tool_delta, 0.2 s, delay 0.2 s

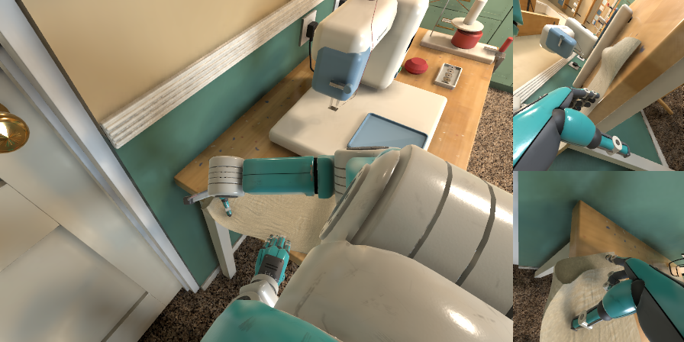R -68 486 301, 3 99 -14, -20 15 97, 55, tips 5 -7 81, 16 87 72, 4 29 49, -7 26 44, -14 26 39. L 46 499 171, 13 92 36, -32 39 -87, 63, tips 10 8 81, 14 -68 82, 2 -70 83, -8 -70 80, -19 -69 68. Head -55 52. Camera 1253, 0 79 61, 100 0 0

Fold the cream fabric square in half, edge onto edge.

R503500501500500506499t500500500i500501499m500499500r500500500l500500501 L500502502499500500488t500500500i500510502m500500500 E500499
